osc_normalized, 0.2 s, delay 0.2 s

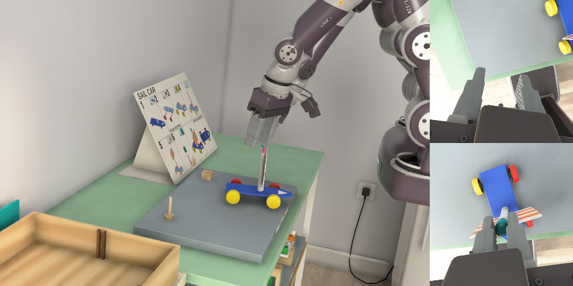R 450 -23 206, 30 1 -95, 5 -100 0, 17. L 422 188 266, 21 -8 -98, -42 -91 -2, 40. Base. Camera 153 1425 642, 28 -91 -30, -95 -31 9

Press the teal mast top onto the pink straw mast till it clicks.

[-0.002, 0.005, -0.007, 0.000, 0.000, 0.000, 0.15, 0.000, 0.000, 0.000, 0.000, 0.000, 0.000, 0.14, 0.000, 0.000, 0.000]
